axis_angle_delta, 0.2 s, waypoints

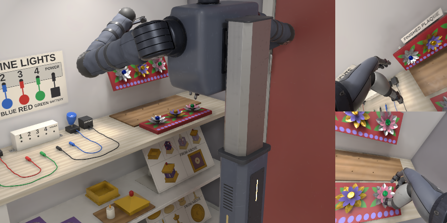R 443 -350 103, 14 28 -95, 90 -44 1, 32, tips 15 14 124, 15 79 126, 6 43 72, -10 40 64, -21 39 58. L 590 -17 314, 0 0 -100, -100 0 0, 96, tips 15 12 123, 21 -106 124, 4 -106 125, -13 -107 122, -28 -104 102. Base. Camera -789 971 683, 69 -64 -35, -69 -73 -2

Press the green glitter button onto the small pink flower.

right position: -0.3 -0.5 2.7; rotation: -0.20 0.10 0.97 9.2; gripper: 4.0; thumb: 0.0 -0.6 0.0; index: 0.0 0.5 0.0; middle: 0.0 0.0 0.1; ring: 0.0 0.0 0.2; little: 0.1 0.0 0.1
left position: 0.0 0.0 0.1
base: 0.0 0.0 -0.1
